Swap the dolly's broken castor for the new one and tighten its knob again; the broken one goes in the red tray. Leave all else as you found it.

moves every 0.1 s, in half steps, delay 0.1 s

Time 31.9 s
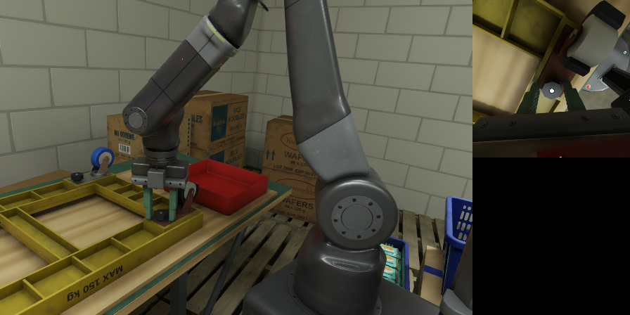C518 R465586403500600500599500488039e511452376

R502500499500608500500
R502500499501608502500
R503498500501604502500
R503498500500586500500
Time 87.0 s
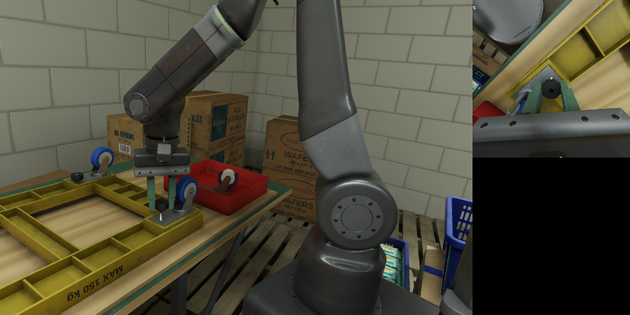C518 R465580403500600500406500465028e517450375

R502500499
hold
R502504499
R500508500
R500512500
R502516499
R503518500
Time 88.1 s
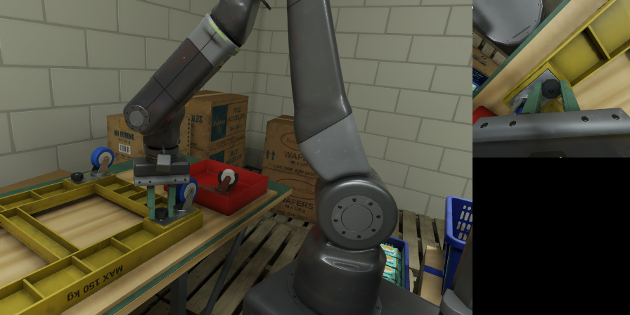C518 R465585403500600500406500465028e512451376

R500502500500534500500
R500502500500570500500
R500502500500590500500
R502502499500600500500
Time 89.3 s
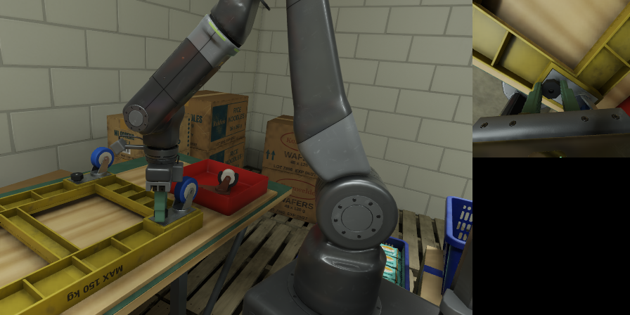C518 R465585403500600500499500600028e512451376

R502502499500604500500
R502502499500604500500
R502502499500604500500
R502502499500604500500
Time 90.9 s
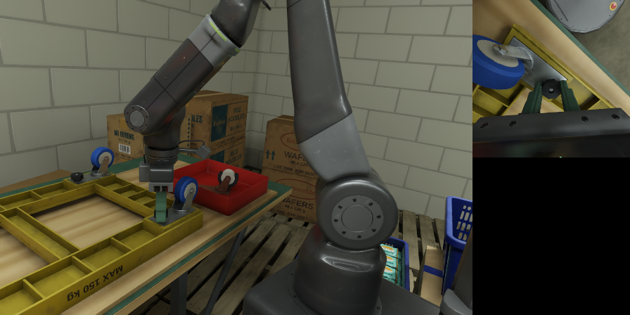C518 R465585403500600500516500401028e512451376

hold
R502500499500494500500
R503498500500462500500
R503498500500430500500
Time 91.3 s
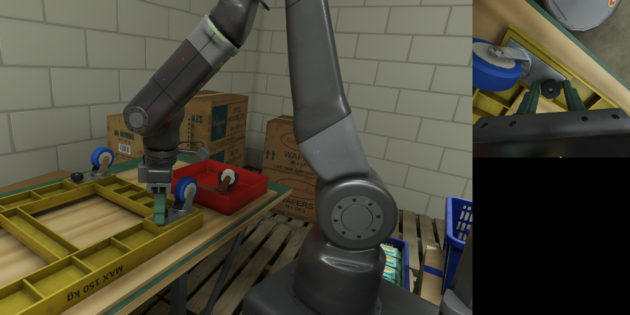C518 R465586403500600500519500402039e512452376

R501498502500408500500
R503500500500398500500
R502500499500394500500
R502498499500392500500
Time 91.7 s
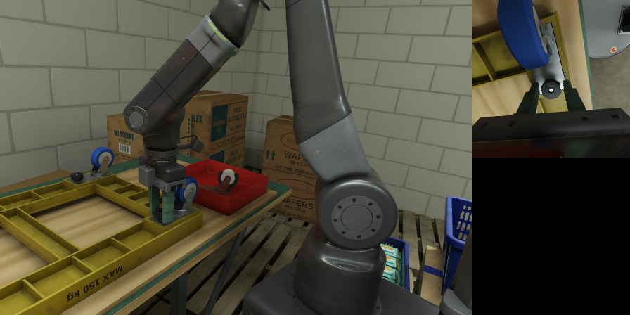C518 R465586403500600500578500438039e512452376

R500498500500392500500
R501500502500392500500
R503500500500392500500
R503498500500392500500
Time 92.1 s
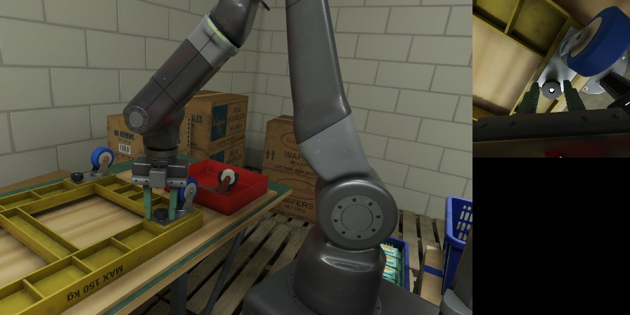C518 R465586403500600500599500516039e512452376

R502498499500392500500
R502500499500392500500
R502500499500392500500
R501498502500394500500
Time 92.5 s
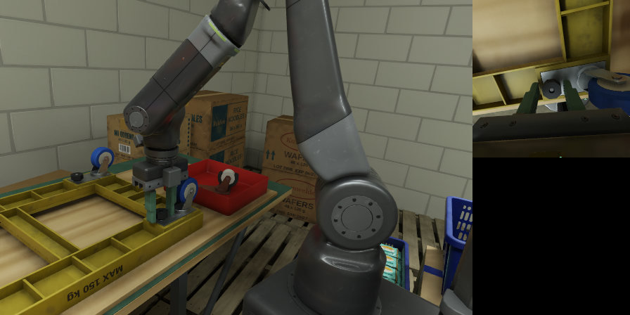C518 R465586403500600500555500583039e512451376

R501498502500394500500
R503500500500392500500
R502500499500392500500
R502498499500392500500
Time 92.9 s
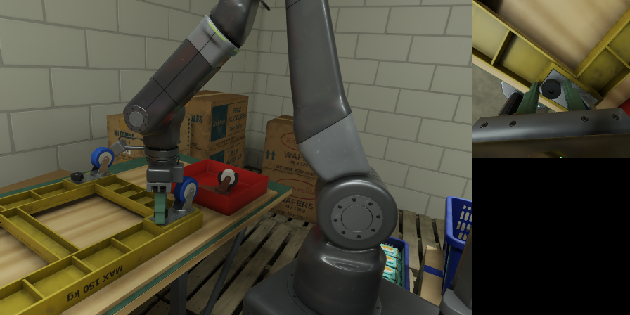C518 R465586403500600500476500597039e512451376

R503498500500392500500
R501500502500392500500
R501500502500392500500
R502498499501392502500
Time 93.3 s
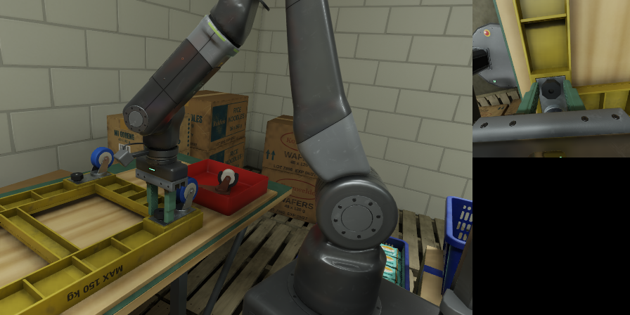C518 R465586403500600500413500548039e512452376

R502498499501392502500
R503498500500394500500
R501500502500394500500
R500500500500396500500
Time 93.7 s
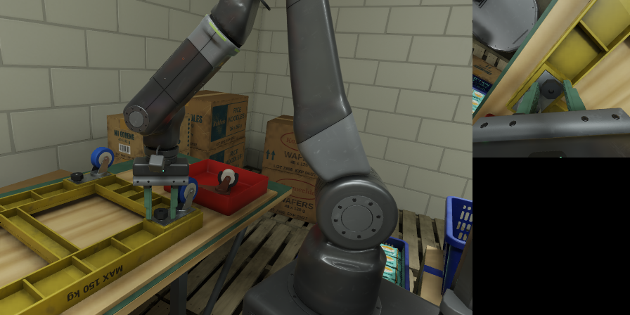C518 R465585403500600500405500469039e512451376

R502498499500414500500
R503498500500436500500
R503500500500466500500
R502500499500490500500
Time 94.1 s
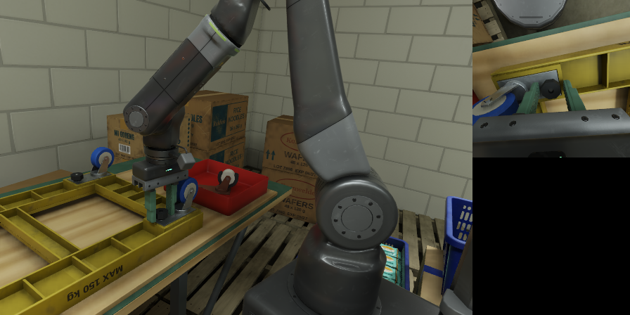C518 R465585403500600500438500422039e512451376

hold
R501498502500500500460
hold
hold
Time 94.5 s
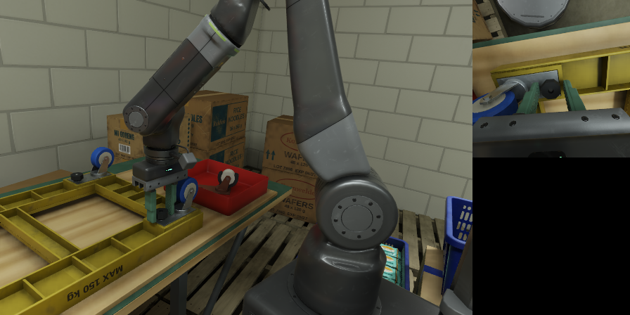C518 R465585403500600500439500421039e512451376

R502500499
hold
hold
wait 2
R502500499500536500500
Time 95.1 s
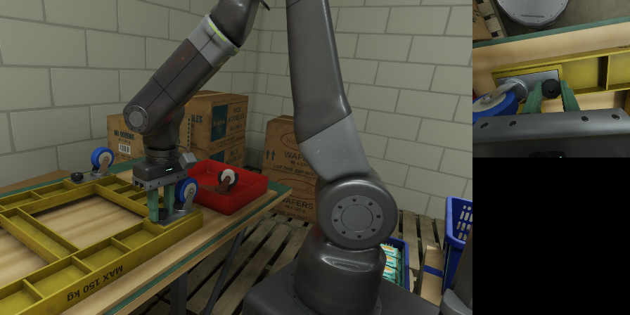C518 R465585403500600500439500421028e512451376

R502500499500574500500
R502500499500594500500
R502500499500602500500
R502500499500606500500
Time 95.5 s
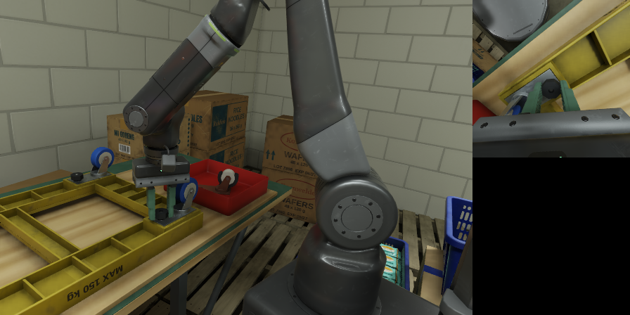C518 R465585403500600500406500465028e512451376

R502500499500608500500
R502500499500608500500
R502500499500606500500
R502500499500606500500
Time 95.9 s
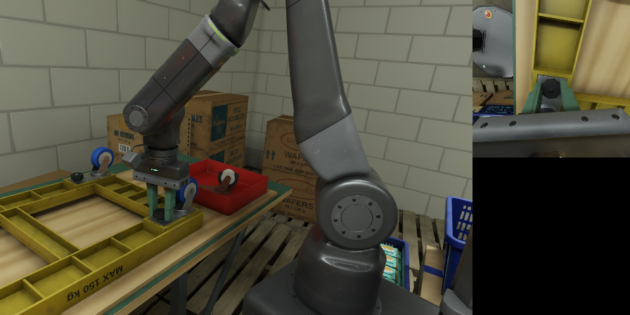C518 R465585403500600500410500544028e512451376

R502500499500606500500
R502500499500606500500
R502500499500606500500
R502500499500606500500
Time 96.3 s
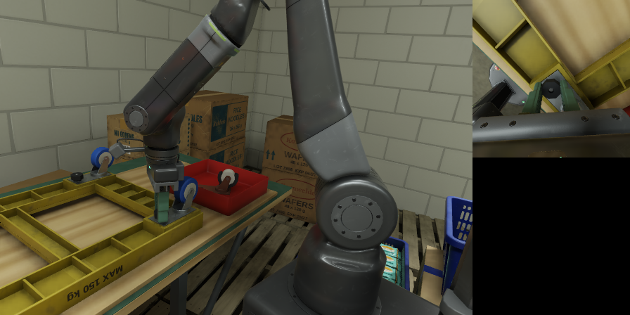C518 R465585403500600500470500595028e512451376

R503500498500606500500
R502500499500606500500
R502500499500608500500
R502500499500608500500
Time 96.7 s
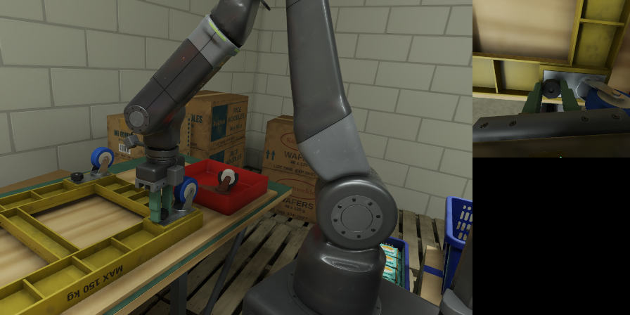C518 R465586403500600500549500587028e512451376

R502500499500606500500
R502500499500606500500
R502500499500606500500
R502500499500606500500
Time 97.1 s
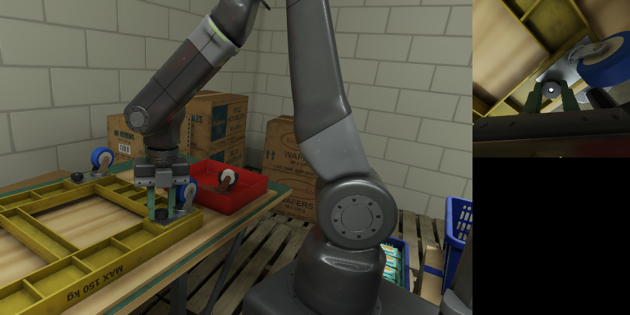C518 R465586403500600500597500524028e512451376

R502500499500606500500
R502500499500606500500
R502500499500606500500
R502500499500606500500
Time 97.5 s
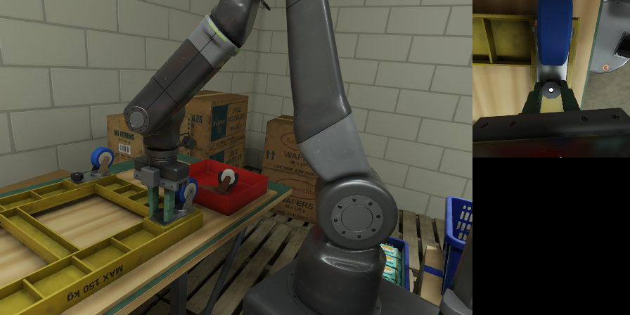C518 R465586403500600500584500446028e512451376

R502500499500606500500
R502500499500594500500
R502500499500578500511
R502500499500546500500
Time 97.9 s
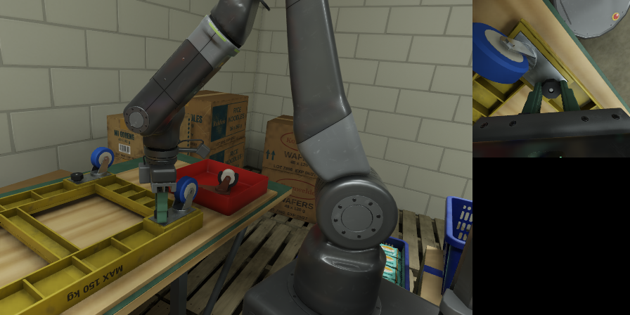C518 R465586403500600500526500403028e512451376

hold
hold
R502500499500494500500
R503498500500464500500
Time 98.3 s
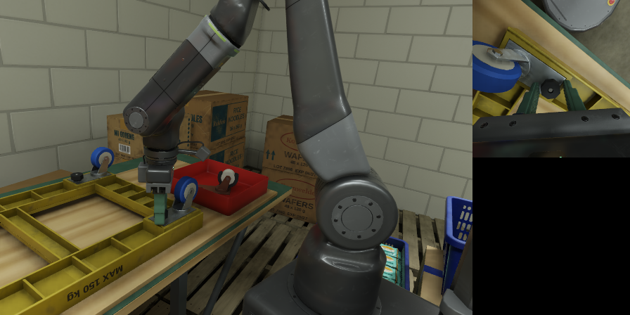C518 R465586403500600500513500401039e512452376

R501498502500430500500
R501498502498408501500
R500500500498396501500
R502500499500392500500
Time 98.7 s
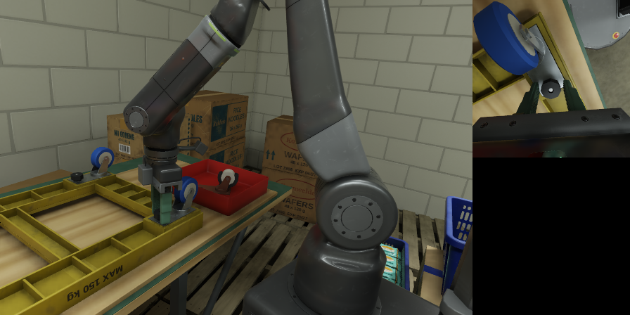C518 R465586403500600500564500423039e512451376

R502500499500392500500
R503498500500392500500
R501498502500392500500
R503500500500392500500
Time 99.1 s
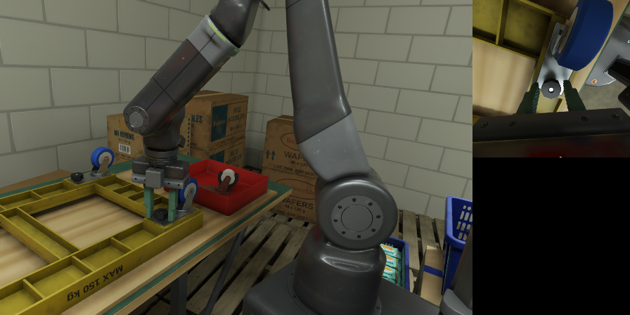C518 R465586403500600500600500495039e512452376

R502500499500392500500
R502498499500394500500
R501498502500394500500
R501500502500392500500
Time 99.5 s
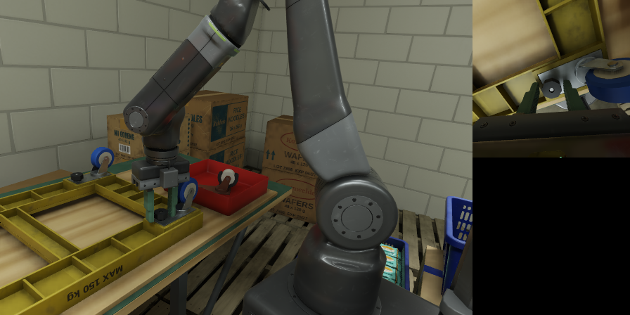C518 R465586403500600500572500570039e512452376

R502500499500392500500
R502500499500392500500
R503498500500392500500
R501498502500392500500
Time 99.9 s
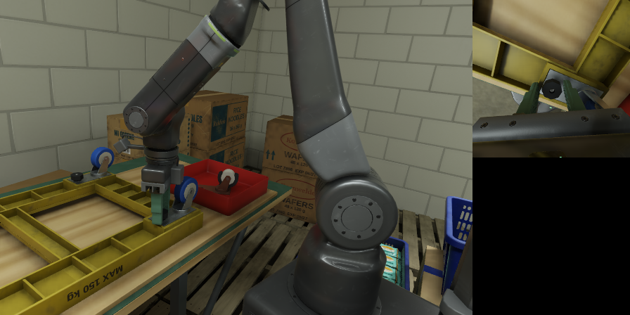C518 R465586403500600500497500600039e512452376

R500500500500392500500
R502500499500392500500
R503498500500392500500
R503498500500394500500
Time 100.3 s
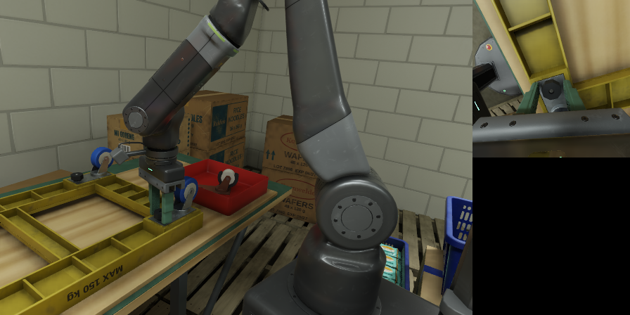C518 R465586403500600500424500566039e511452376

R503500500500394500500
R502500499500392500500
R500500500498392501500
R501498502498392501500
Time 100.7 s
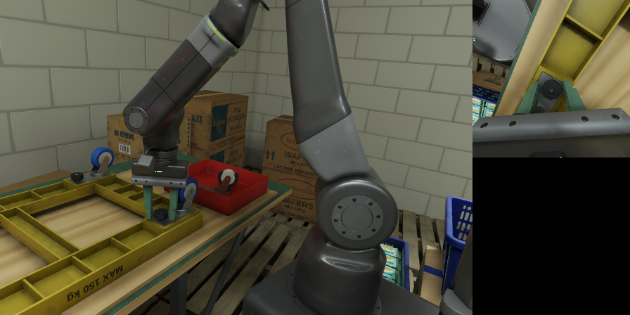C518 R465586403500600500401500489039e512452376

R503498500500396500500
R502498499501414502500
R502500499500436500500
R501500502500466500500
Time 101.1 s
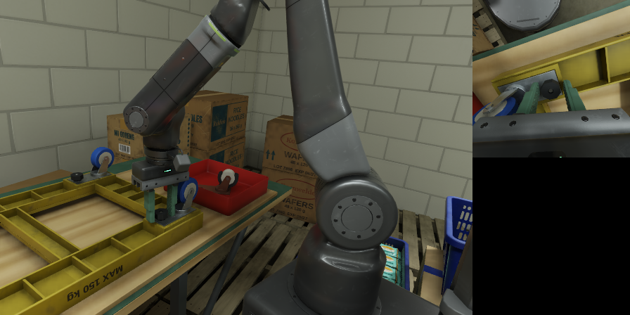C518 R465586403500600500432500427039e512451376

hold
hold
R502498499500500500460
hold
hold
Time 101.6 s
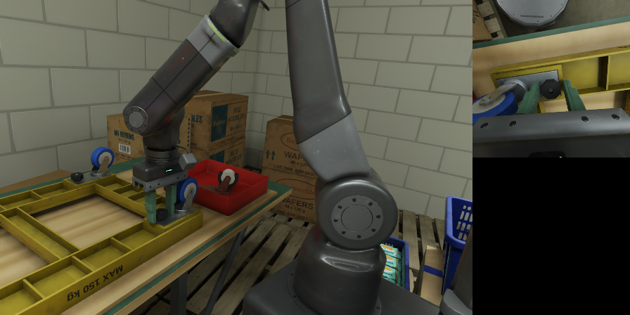C518 R465586403500600500439500421039e512452376

hold
hold
hold
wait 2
R502500499500536500500
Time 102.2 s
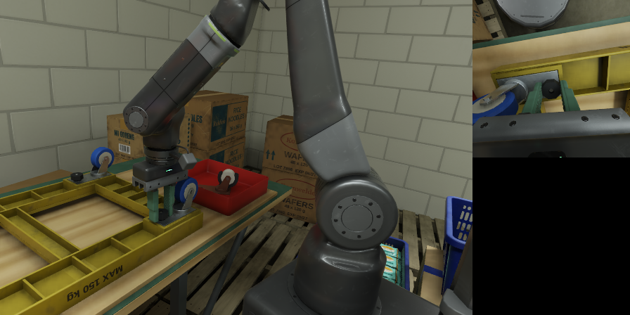C518 R465586403500600500439500421028e512452376

R502500499500574500500
R502500499500592500500
R502500499500602500500
R502500499500606500500
